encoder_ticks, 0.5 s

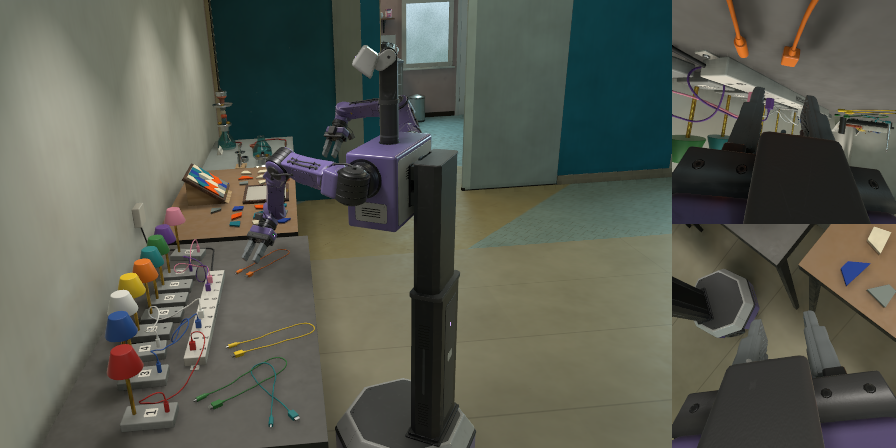R joints 135 60 23 60 14 -107 -65, 527 -468 1116, 6 64 -77, 99 -16 -5, 40. L joints 100 -11 29 68 -44 -101 4, 529 166 885, 6 77 -63, -100 8 0, 40. Torso joints 815. Base. Camera -678 1748 1757, 44 -82 -36, -89 -46 -4
3585,2727,2315,2736,2209,834,1306,40,3187,1923,2377,2825,1551,897,2095,40,815,0,0,2048

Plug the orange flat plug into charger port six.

3585,2728,2314,2737,2209,834,1306,40,3124,1913,2350,2782,1512,935,2082,31,815,0,0,2048
